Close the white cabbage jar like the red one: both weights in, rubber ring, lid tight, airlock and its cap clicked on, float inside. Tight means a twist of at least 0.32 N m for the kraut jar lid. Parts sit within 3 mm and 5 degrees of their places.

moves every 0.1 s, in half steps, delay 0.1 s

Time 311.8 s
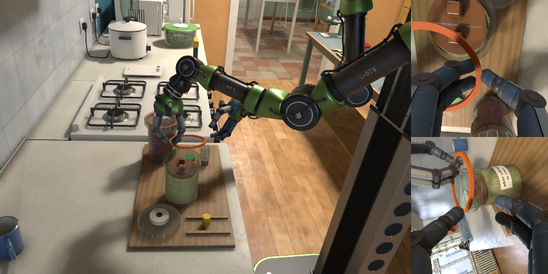C531 R518642500434538435528592526038t500472646i512527647m488527646e641611530 L481642480505598481400505499003t500509645i512488646m488490646e573594452

L494494431524486511500
L494496431522486511500
L495496436520488510500
L495496444519490508500
L497496463
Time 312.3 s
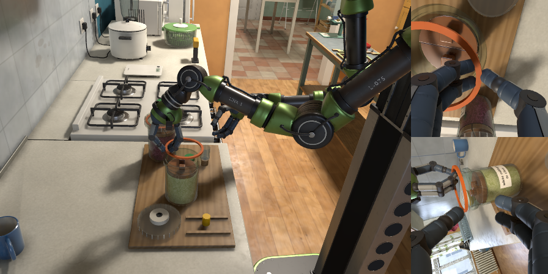C531 R519641501434538435527592526038t500472646i512527647m488527646e642611529 L479641468498600498401498490003t500509645i512488646m488490646e578601442

L500498480
hold
hold
L502498500500500502500
Lt500490496i500511496m500511495
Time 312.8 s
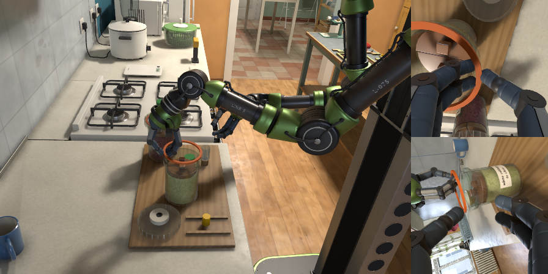C531 R519641501434538435527592526038t500472646i512527647m488527646e642611529 L478641463496600503401497487003t500509645i512488646m488490646e579602439

hold
L502500498
L504506499495498505500
L506514501490496508500
L506516501
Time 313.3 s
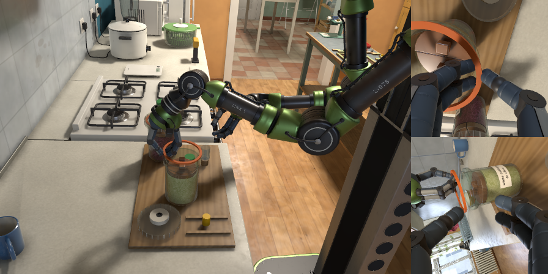C531 R519641501434538435527592526038t500472646i512527647m488527646e642611529 L478641463495600503401495487003t500509645i512488646m488490646e580602439

L504514501
hold
L500504498
L500502498500500502500
hold
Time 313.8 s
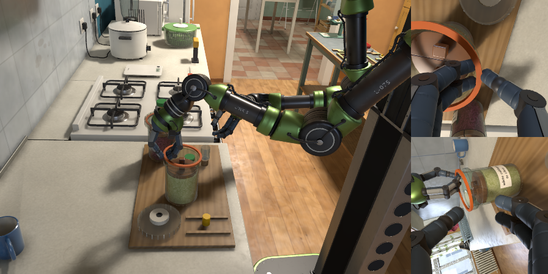C531 R519641501434538435527592526038t500472646i512527647m488527646e642611529 L478643463492600499401492486003t500509645i512488646m488490646e581603439

hold
hold
L504502499499500504500
L504502499499500506500
hold
hold
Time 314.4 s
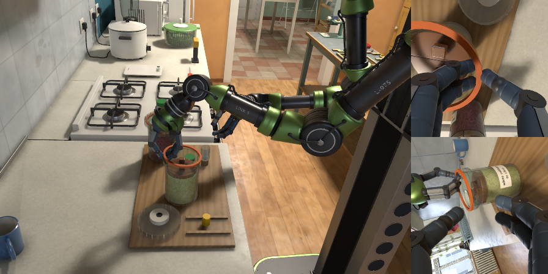C531 R519641501434538435527592526038t500472646i512527647m488527646e642611529 L478643463490599498402490485003t500509645i512488646m488490646e582604439

hold
Lt500493497i500508497m500508497
Lt500497499i500503499m500503499
Lt500501500i500499500m500499500
Lt500502500i500498500m500498500
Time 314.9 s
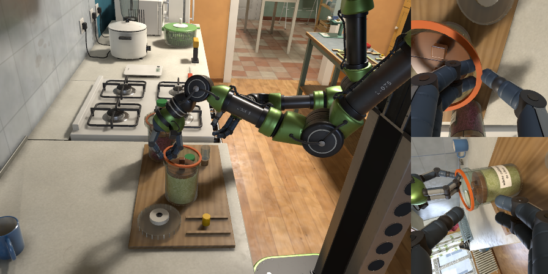C531 R519641501434538435527592526038t500472646i512527647m488527646e642611529 L479643463489599498402488486004t500510645i512488646m488490646e583604439

Lt500503500i500496500m500496500
Lt500504500i500495500m500495500
Li500495500m500495500
Li500494501
Li500494502m500499500
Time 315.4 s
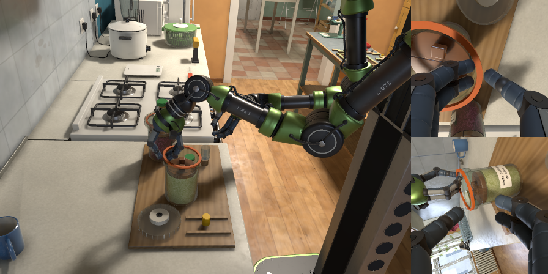C531 R519641501434538435527592526038t500472646i512527647m488527646e642611529 L478644463489599498402488486012t500515645i512486645m488486646e583604439

Lt500502500i500498501
Li500502500m500499500
L502498500
L502496500i500502500m500499501
L502490500
L502478500
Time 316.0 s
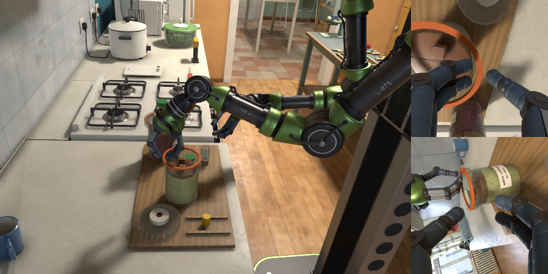C531 R519641501434538435527592526038t500472646i512527647m488527646e642611529 L479644463489599498402489486017t500517645i512483646m488483646e583604439

L510464500500500498500
L520454502501500496500
L540458506502500490500
L557468512503500484500
L563478513504500482500
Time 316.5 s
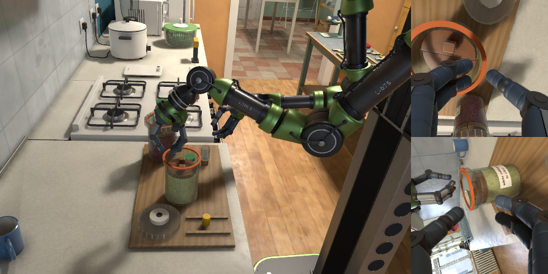C531 R519641501434538435527592526038t500472646i512527647m488527646e642611529 L482637464492600498401491485017t500517645i512484646m488483647e583604440

L557484512503500484500
L537490508
hold
L508498500
hold
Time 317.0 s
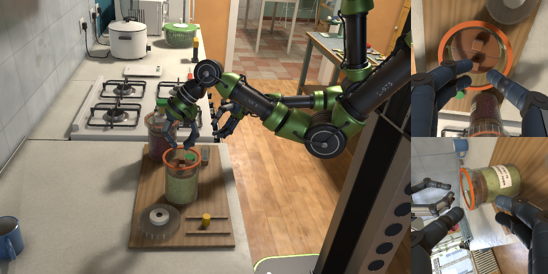C531 R519641501434538435527592526038t500472646i512527647m488527646e642611529 L490635466499600500401499485017t500517645i512484646m488483647e585605440

hold
Lt500495500i500505500m500506500
hold
Lt500498500i500502500m500502500
Lt500496499i500503499m500504499
L504504499500502492500t500499500i500501500m500501500
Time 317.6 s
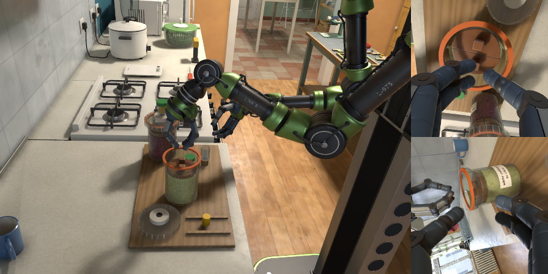C531 R519641501434538435527592526038t500472646i512527647m488527646e642611529 L490635466500600500401500485009t500513645i512487647m488488647e585605440

L510516500502506480500t500496498i500503499m500505498
L514528501503510466500t500500501i500501501m500499500
L518538500504512458500m500499500
L518542502504510460500
L514542501504508472500t500501500
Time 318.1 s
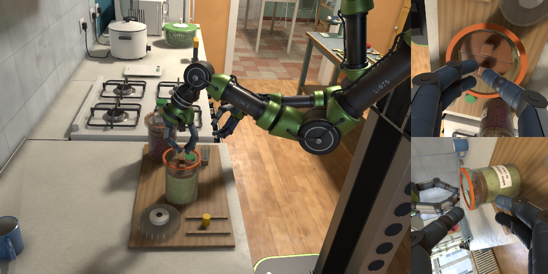C531 R519641501434538435527592526038t500472646i512527647m488527646e642611529 L493639466517599501402517490005t500512646i512489647m488489646e581603440

L510540500
L506534499501502494500
L505530497
L504526499
L502520498
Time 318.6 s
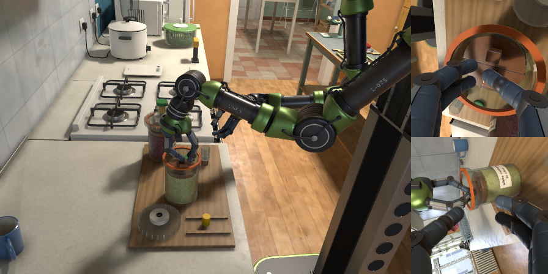C531 R519641501434538435527592526038t500472646i512527647m488527646e642611529 L494647466527596501404527493006t500512645i512489647m488489646e578601440

hold
hold
hold
hold
L502500500
L502502502
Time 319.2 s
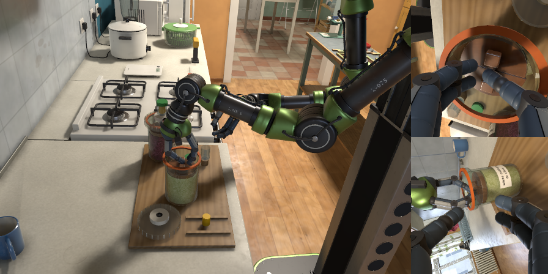C531 R519641501434538435527592526038t500472646i512527647m488527646e642611529 L494649466527596501404527493006t500512645i512489647m488489646e578601440

L503502505
L503500505
L503500505
hold
L502498502
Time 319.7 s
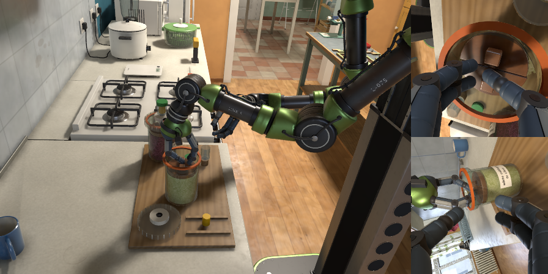C531 R519641501434538435527592526038t500472646i512527647m488527646e642611529 L494649467527596501404527493006t500512645i512489647m488489646e578601440

hold
L502498500
hold
L502496498
L503488496
L503474495
L501458496500498502500
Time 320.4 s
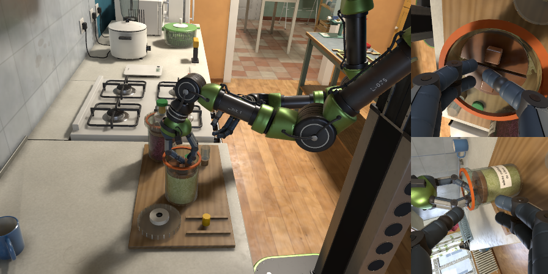C531 R519641501434538435527592526038t500472646i512527647m488527646e642611529 L494649467527596501404527493006t500512645i512489647m488489646e578601441

L499442494498492518500
L495434493496484532500
L494442491496478542500
L494454491496478542500
L497470493496484532500
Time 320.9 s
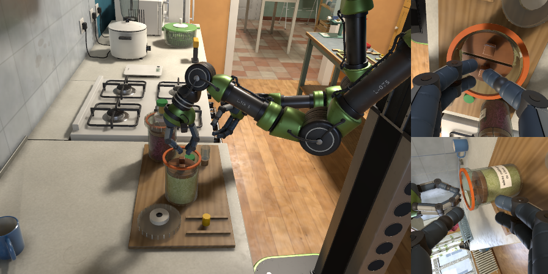C531 R519641501434538435527592526038t500472646i512527647m488527646e642611529 L493638466511599501402511485006t500512645i512489647m488489646e582603440

hold
hold
hold
hold
hold
